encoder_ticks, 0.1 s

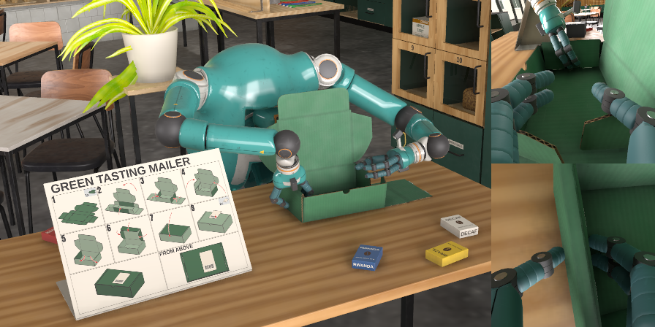R joints 101 56 -74 92 114 -84 -24, 458 -93 808, -39 25 -89, 20 96 18, 25, tips 0 -17 142, 12 24 146, -12 27 146. L joints 50 57 -20 92 138 -71 2, 483 131 871, -11 -98 -14, -99 12 -10, 41, tips 0 29 145, 12 -28 147, -12 -29 147. Torso joints 376. Base. Camera 2121 -964 1608, -86 38 -34, 42 90 -5
3199,2684,1206,3100,3344,1096,1771,25,0,-17,142,12,24,146,-12,27,146,2614,2691,1823,3091,3619,1241,2071,41,0,29,145,12,-28,147,-12,-29,147,376,0,0,2048

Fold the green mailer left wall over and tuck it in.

3203,2677,1203,3093,3341,1086,1765,10,0,-14,141,12,21,146,-12,24,145,2601,2689,1825,3098,3615,1250,2068,41,0,30,145,12,-28,147,-12,-29,147,376,0,0,2048
